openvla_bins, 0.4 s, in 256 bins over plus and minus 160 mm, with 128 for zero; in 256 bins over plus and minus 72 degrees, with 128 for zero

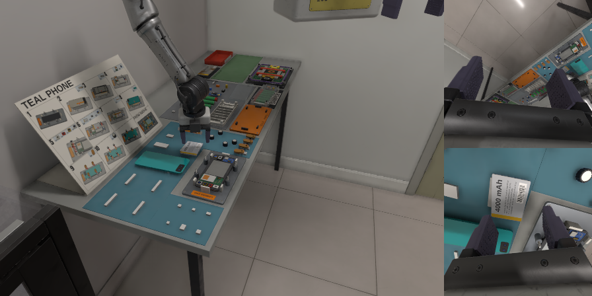R -87 -36 1025, -2 74 67, 100 -5 8, 66. L 383 -278 626, 0 83 56, -97 13 -20, 94. Base. Camera 1413, 0 -83 -56

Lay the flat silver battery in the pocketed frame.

116 140 149 115 154 146 180 128 128 128 128 128 128 255 128 128 128
